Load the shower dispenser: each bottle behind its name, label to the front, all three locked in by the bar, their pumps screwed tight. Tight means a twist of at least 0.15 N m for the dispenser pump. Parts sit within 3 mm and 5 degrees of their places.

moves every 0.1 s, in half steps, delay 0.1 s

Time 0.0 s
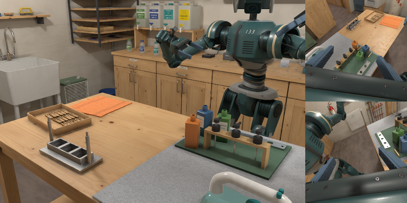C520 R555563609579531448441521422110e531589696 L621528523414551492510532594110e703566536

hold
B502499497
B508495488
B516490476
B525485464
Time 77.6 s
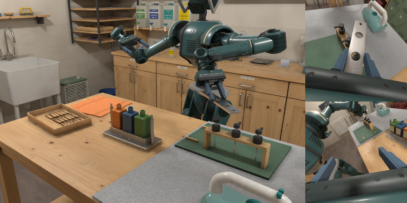C520 R481564642565531431424521438110e477590732 L560588504518562423403499477039e623541543

L384466496499568501500e492514494
L382476503499572501500
L384484511499576501500
L389492519500578500500
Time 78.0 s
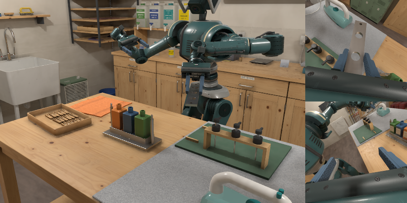C520 R481564642565531431424521438110e477590732 L535581503480561424403500525039e621544542

L394500528501580501500
L400510534501580501500
L407516538500580500500
L420520540500576500500
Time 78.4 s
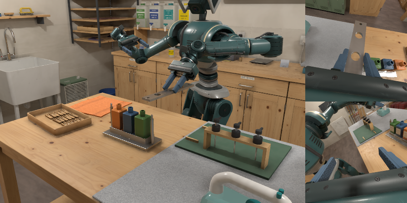C520 R481564642565531431424521438110e477590732 L513581508442562447432500573039e619545541

L429524542501570501500
L436528540501566501500
L444530542501564501500
L448534544499564501500
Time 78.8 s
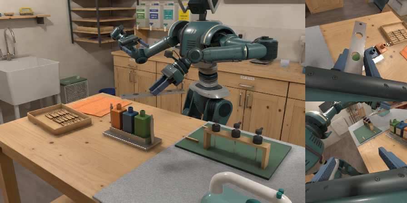C520 R481564642565531431424521438110e477590732 L497586516423562483478499598039e613549537

L448540549499570501500
L447544555500574500500
L453540552499568501500
L463536546499558501500e421540495
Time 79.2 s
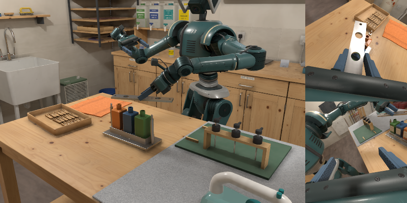C520 R481564642565531431424521438110e477590732 L486593526424561523528499596039e599558534

L475526535499542501500e438526498
L485516522499528501500e456516500
L494510511500514500500
hold
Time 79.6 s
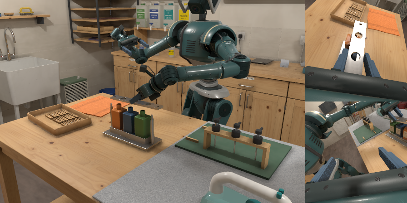C520 R481564642565531431424521438110e477590732 L479600534435561546558500582039e586564533

L500500500
hold
hold
L494500497
L490502495
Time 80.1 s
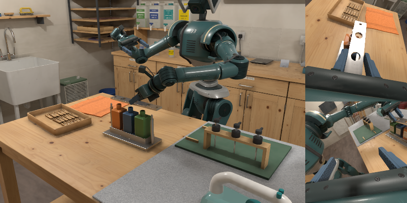C520 R481564642565531431424521438110e477590732 L479600534436561547559500581039e585565533

L483504494501502501500
L479506492
L479506492
L486504494
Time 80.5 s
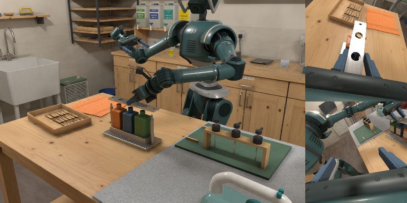C520 R481564642565531431424521438110e477590732 L476601533436560548560499580039e581566534

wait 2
L500498500
hold
L500500500
L500504500
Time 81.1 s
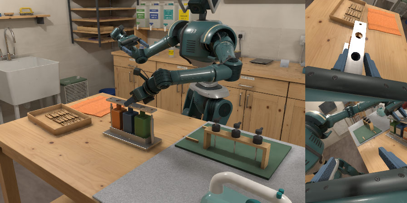C520 R481564642565531431424521438110e477589732 L474602532436560548560500580039e578567534

L499508501
L499510501
L500512500
L501512499
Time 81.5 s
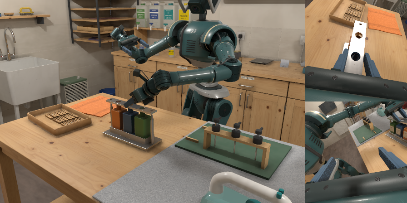C520 R481564642565531431424521438110e477590732 L474603532436560548560500580039e578568534

L500512500
L500510500
L500510500497500500500
L500512500
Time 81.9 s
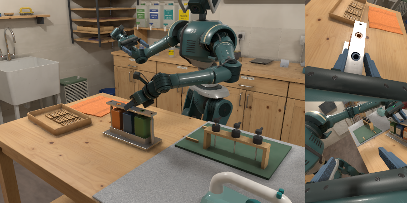C520 R481564642565531431424521438110e477590732 L474606532436560548560499580039e578569534

L500514500500500500500
L500510500
L500510500
L500510500
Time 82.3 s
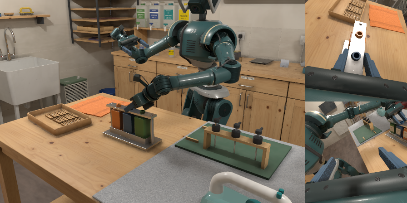C520 R481564642565531431424521438110e477590732 L474608532436561547560500580039e578569535

L500508500
L500504500
hold
hold
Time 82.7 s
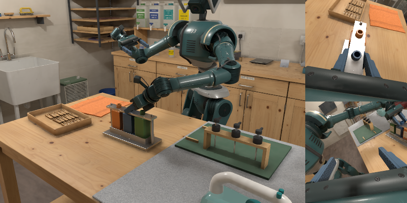C520 R481564642565531431424521438110e477589732 L474610532436560548560500580039e578570535

L500504500499500499519
hold
hold
L500502500500500500500
hold
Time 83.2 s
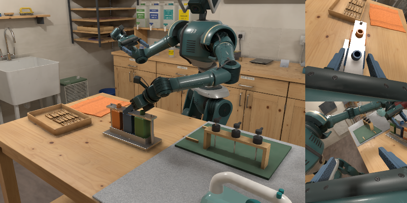C520 R481564642565531431424521438110e477590732 L474610532436561547560500580058e578570535

hold
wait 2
L501488499
L506474497499496499500
L517460489496486496500
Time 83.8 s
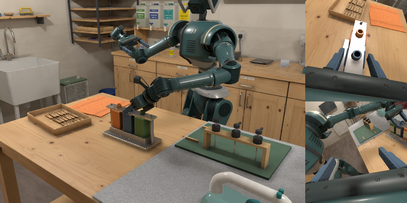C520 R481564642565531431424521438110e477590732 L474609532436561547560500580058e578570535

L535454481493474490500
L559452469492458483500
L579456459491444476492
L596466451492432471500
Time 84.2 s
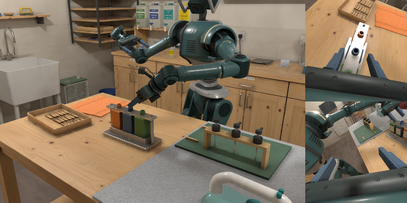C520 R481564642565531431425521438110e477590732 L481600528433567532544500590058e589562533

L606474447495426469500
L611484445500422465500
L615490447504420463500
L616496448508420465500
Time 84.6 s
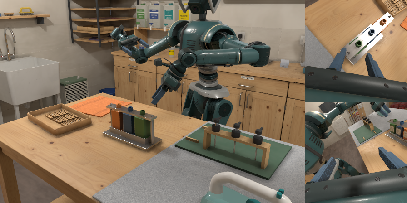C520 R481564642565531431425521438110e477590732 L503595517443582497493499600050e607552535

L619500451514420468500
L619508454519420468500
L619514457524420470500
L619520460528422474500
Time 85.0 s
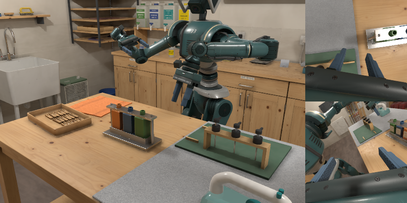C520 R481564642565531431425521438110e477590732 L528595507472594480440499580050e615547538

L614524464530424480500e520494509
L601526471529432484500e515498508
L581522476524442488500e511498506
L559516483517458492500e511496506
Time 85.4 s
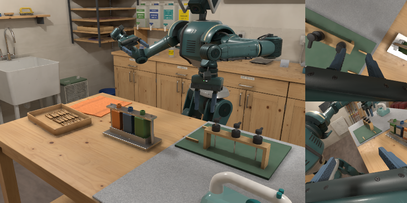C520 R481564642565531431424521438110e477590732 L551599500495599491407498537050e619546541

L539512488511472498500
L519506494
L506502497501496499500
hold
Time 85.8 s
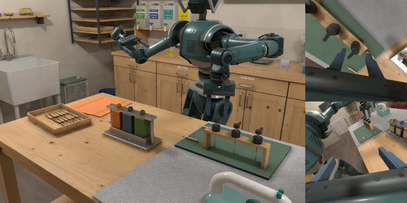C520 R481564642565531431424521438110e477589732 L560602497498600500401498515050e621545541

L499500501
L499502501
L500512500
L500524500
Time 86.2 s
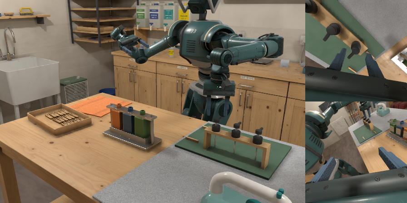C520 R481564642565531431424521438110e477589732 L560602497499600500401499514050e621545541

L500542500
L499552501
L500548500
L500536500
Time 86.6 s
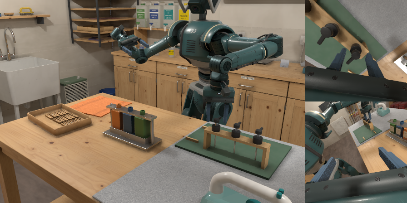C520 R481564642565531431424521438110e477589732 L560610497499600500401499515050e620545541

L500520500
L500510500
hold
hold
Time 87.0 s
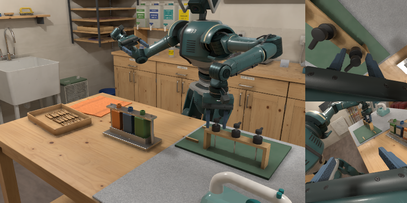C520 R481564642565531431424521438110e477589732 L560615497499600500401499515050e619546541

L500500500500500500472
hold
hold
hold
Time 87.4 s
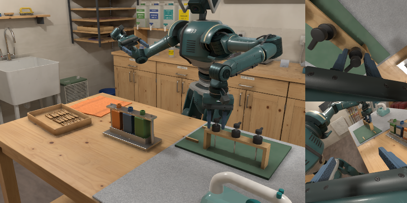C520 R481564642565531431424521438110e477589732 L560615497499600500401499515037e619546541

hold
hold
L500496500
L500486500
L500472500
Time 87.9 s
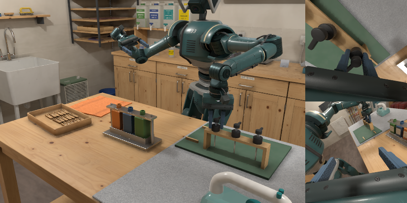C520 R481564642565531431424521438110e477589732 L560615497499600500401499515031e619546541

L500450500
L500432500
L500422500
L500424500
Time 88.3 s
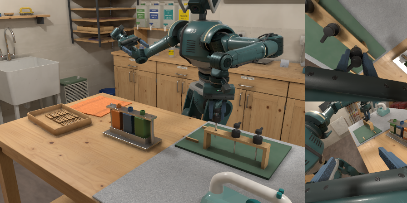C520 R481564642565531431424521438110e477589732 L560603497499600500401499515031e620545541

L500442500
L500462500
L500482500
hold
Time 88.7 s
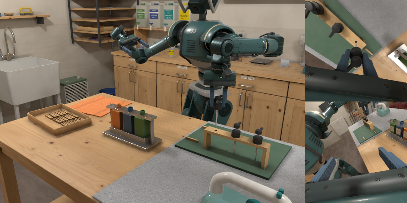C520 R481564642565531431424521438110e477589732 L560592497499600500401499515031e621544541

hold
L489500505
L474498511
L456494520501498499500
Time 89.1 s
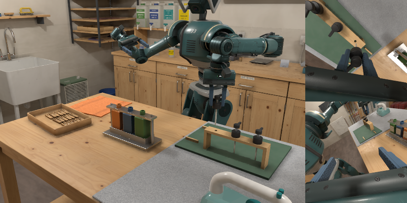C520 R481564642565531431424521438110e477589732 L559592498499600500401499515031e620545541

L438492528501494499500
L420490537500494500500
L410490541500494500500
L404488544500494500500
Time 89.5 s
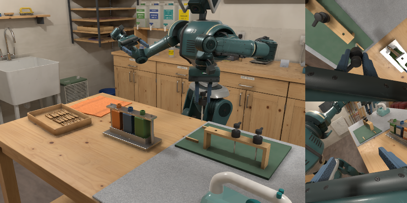C520 R481564642565531431424521438110e477589732 L545590504500600500401500511031e612548537

L404488544500492500500
L404488544500492500500
L404488544501494501500
L402488545500494500500e410512494
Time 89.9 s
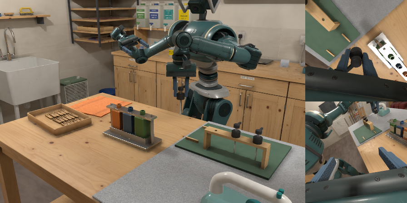C520 R481564642565531431424521438110e477589732 L524588514500600501400500506031e595555533

L404490544499494501500
L404488544499494501500
L405490545500494500500e412482509
L404490544500492500500e415472514
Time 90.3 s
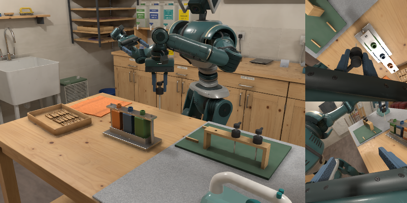C520 R481564642565531431424521438110e477590732 L504585523500600501400500502031e576557533

L404486544499492501500e416468519
L402488545501494501500e413474527
L404488544501494501500
L405490542499494501500
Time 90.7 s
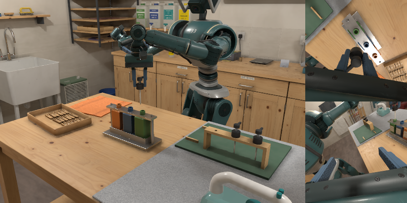C520 R481563642565531431424521438110e477589733 L484583532500600502400500496031e557551537

L410494541499494501500
L423498534499494501500
L441504528
L461508517500498500500
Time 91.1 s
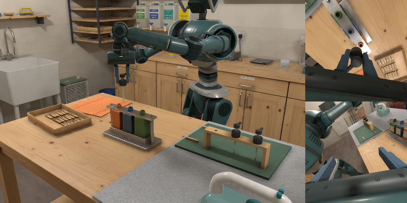C520 R481564642565531431424521438110e477589733 L466582540500600501400500492031e539548547

L478508509500498500500
L491506503
hold
L500500500
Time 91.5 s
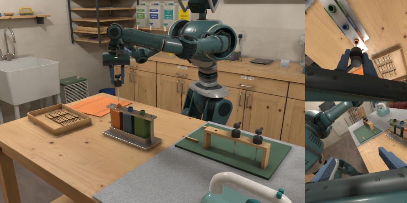C520 R481564642565531431424521438110e477589733 L462583542500600501400500491031e534547551

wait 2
L500504500
L500512500
L500526500501498501500
L500536500
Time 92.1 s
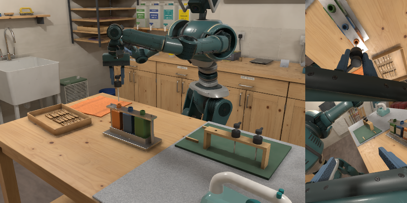C520 R481564642565531431424521438110e477589733 L462584542500600501400500491031e534548551

L500552500
L500564500
L500568500
L500562500
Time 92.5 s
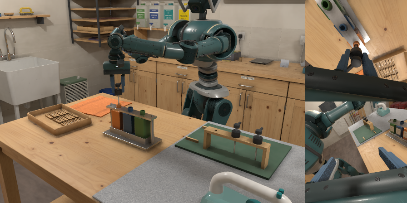C520 R481564642565531431424521438110e477589733 L462595542499600502401499490031e535553550

L500548500
L500534500
L500520500
L500510500
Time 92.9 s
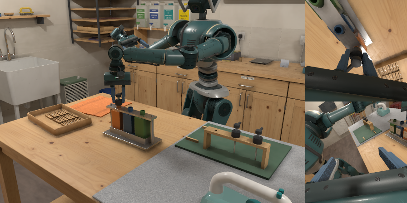C520 R481564642565531431424521438110e477589733 L462605542499600501401499490031e536558550

L500504500
hold
hold
L500502500500532500500
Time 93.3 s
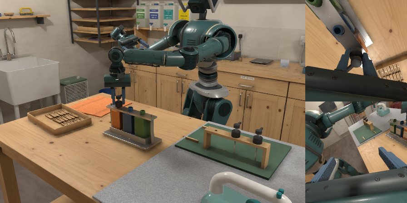C520 R481564642565531431424521438110e477589733 L462606542499600501401499490031e536559550

L500502500500568500500
L500502500500592500500
L500502500499602501500
L500504500499606501500
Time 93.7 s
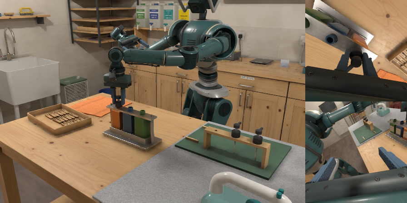C520 R481564642565531431424521438110e477589733 L462607542499600501408499539031e536558550

L499504499500608500500
L499504499500608500500
L500504500501608501500
L500504500501608501500
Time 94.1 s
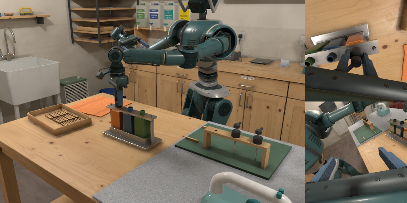C520 R481564642565531431424521438110e477589733 L462607542500600501462499592031e536557550

L499504499499608501500
L499504499499608501500
L499504499501608501500
L499504499500608500500
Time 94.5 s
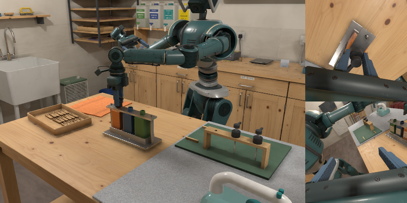C520 R481564642565531431424521438110e477589733 L462607542499600501538499592031e536557549

L499504499500608500500
L499504499500608500500
L499504499499608501500
L500504500499608501500
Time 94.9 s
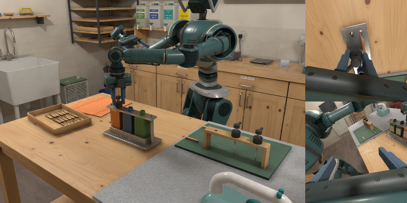C520 R481564642565531431424521438110e477589733 L462607542500600501592500539031e536556550

L499504499500608500500
L499504499500608500500
L500504500501608501500
L500504500500608503500
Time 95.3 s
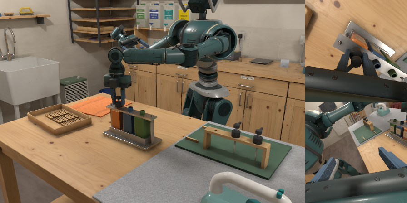C520 R481564642565531431424521438110e477589733 L462607542499600501593501462031e536556550

L499504501499606501500
L497504500500598500500
L497504500500582500500
L500504500501550501500
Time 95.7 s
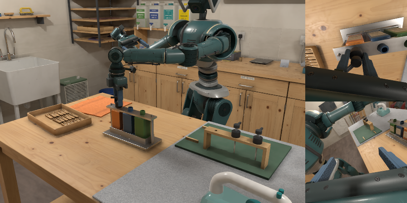C520 R481564642565531431424521438110e477589733 L461607542500600501544501410031e536555549

hold
hold
L499504501500500500500
L499504501500500500540
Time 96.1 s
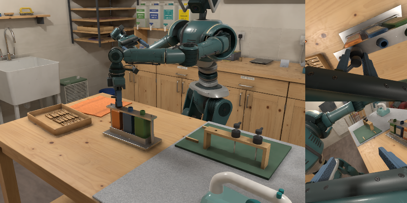C520 R481564642565531431424521438110e477589733 L462607542499600501530501405031e536555549

L500504500500500500540
L500504500501498501540
L499500499501498501534
hold
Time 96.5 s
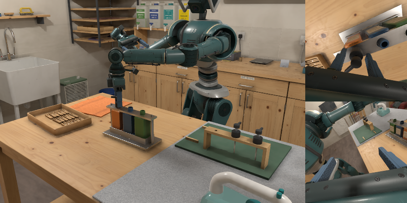C520 R481564642565531431424521438110e477589733 L461608542499600501530501405053e536555549

hold
hold
hold
L500500500500494500500
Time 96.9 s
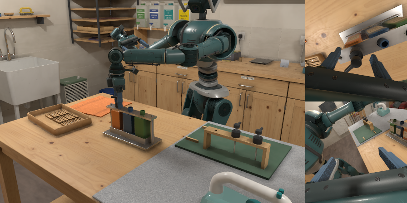C520 R481564642565531431424521438110e477589733 L461607542499600501530502405074e536555549

L500500500500468500500
L500500500500438500500
L501500501500412500500
L501500499501400499500
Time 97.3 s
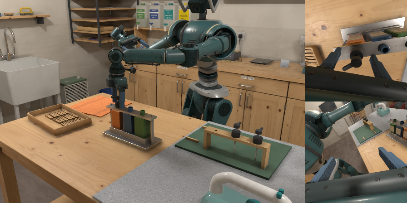C520 R481564642565531431424521438110e477589733 L461607542499600501557502418074e536556549

L501498499501394499500
L500498500500394500500
L499500501500394500500
L500500500500392500500
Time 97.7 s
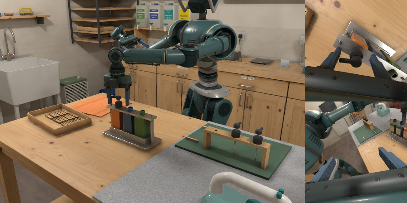C520 R481564642565531431424521438110e477589733 L462607542499600501598501480074e536556549

L500498500500392500500
L500498500500394500500
L500500500500394500500
L500500500500394500500
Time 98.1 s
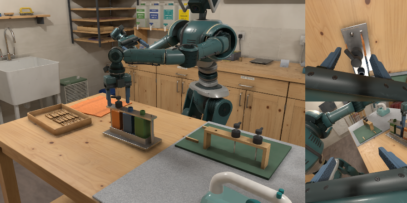C520 R481564642565531431424521438110e477589733 L461607542499600501584500555074e536556549

L500500500500392500500
L500500500500392500500
L500500500500394500500
L500500500501394501500
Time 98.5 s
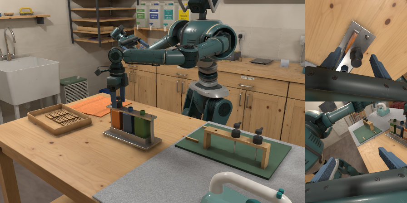C520 R481564642565531431424521438110e477589733 L461607542499600501521500598074e536557550

L500500500501394501500
L500500500501392499500
L500500500501392499500
L500500500500394500500
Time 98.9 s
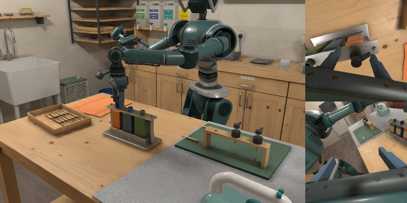C520 R481564642565531431424521438110e477589733 L461607542499600501446498584074e536558550

L500500500500394500500
L500500500500394500500
L500500500500394500500
L500500500500394500500
